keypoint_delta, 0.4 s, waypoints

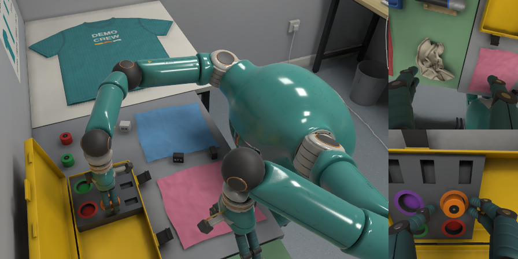R -254 859 588, -4 100 -3, 42 -1 -91, 62, tips 0 -42 145, 12 38 146, -12 36 146. L 79 677 362, 0 100 0, -48 0 88, 126, tips 0 75 145, 12 -74 147, -12 -74 147. Base. Camera 1689, 0 70 72, 100 0 0

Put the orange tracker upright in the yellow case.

R499488500512499475488500528t500518498i500487499m500488498 L500500500 B500500500
